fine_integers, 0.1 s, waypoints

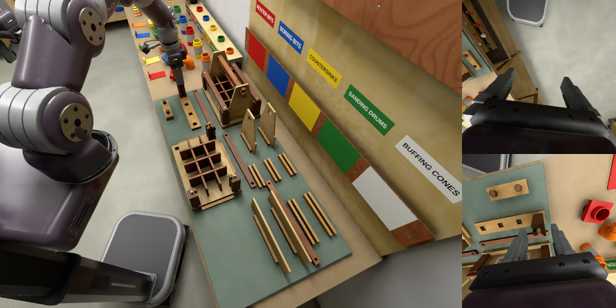R 578 -203 121, 0 0 -100, 87 49 0, 48. L 376 174 300, 0 0 -100, 0 100 0, 94. Base. Camera -134 -513 679, 55 7 -83, 13 -99 0
57802,-20270,12104,15782,27147,-28,4835,37565,17374,30040,-3,-31401,-4,9400,0,0,0

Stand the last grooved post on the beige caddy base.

57789,-20261,10612,15613,27244,6,4835,37533,17308,30082,-3,-31413,-3,9400,-18,-48,7
